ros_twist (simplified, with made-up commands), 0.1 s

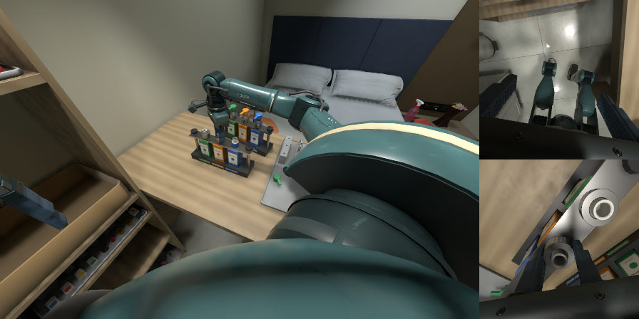R 518 -375 149, -1 2 -100, 94 -34 -1, 36. L 334 112 331, 0 0 -100, 0 -100 0, 110. Base. Head -45 45. Camera 87 -57 545, 50 -50 -71, -71 -71 0

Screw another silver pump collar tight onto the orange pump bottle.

right_twist: {linear: {x: 0.004, y: 0.005, z: -0.002}, angular: {x: -0.06, y: 0.08, z: -2.00}}
right_gripper: {position: 0.027}
left_twist: {linear: {x: 0.000, y: 0.000, z: 0.000}, angular: {x: 0.00, y: 0.00, z: 0.00}}
left_gripper: {position: 0.110}
cmd_vel: {linear: {x: 0.000, y: 0.000}, angular: {z: 0.00}}
head: {pan: 0.00, tilt: 0.00}
